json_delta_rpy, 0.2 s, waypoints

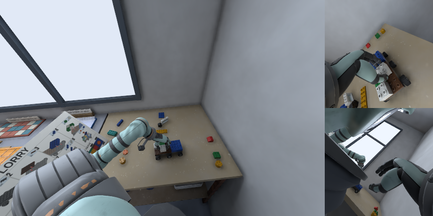R 197 -102 157, 29 82 -50, 17 47 87, 35, tips 13 16 104, 18 63 106, 4 64 105. L 340 291 75, 0 -1 -100, -75 66 -1, 27, tips 14 -19 104, 20 -58 105, 5 -59 105. Base. Head 40 35. Camera 102 57 622, 58 53 -63, 64 -77 -5

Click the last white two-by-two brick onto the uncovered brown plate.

{"right": {"position": {"x": 0.0, "y": -0.1, "z": 0.0}, "thumb": {"thumb_x": 0.1, "thumb_y": -0.2, "thumb_z": 0.0}, "index": {"index_x": 0.0, "index_y": 0.2, "index_z": 0.0}}, "left": {"position": {"x": 1.2, "y": 1.1, "z": -9.9}, "grip": 0.14, "thumb": {"thumb_x": 1.2, "thumb_y": -16.2, "thumb_z": -4.1}, "index": {"index_x": -1.3, "index_y": 9.6, "index_z": -2.9}, "middle": {"middle_x": 0.2, "middle_y": 7.0, "middle_z": -2.6}}}
